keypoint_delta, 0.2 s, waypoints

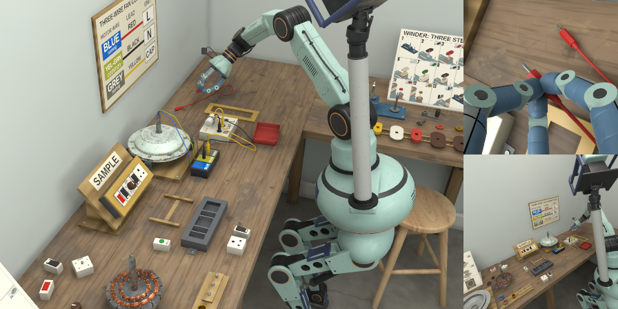R -84 1015 1921, -64 67 -38, 29 67 69, 1, tips 0 -6 144, 10 2 146, -9 2 146. Base. Camera 1894, 2 57 82, 100 -3 0

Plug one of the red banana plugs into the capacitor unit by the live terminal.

R518485496500497495501508518t500513492i475489482m525489482 B500500500
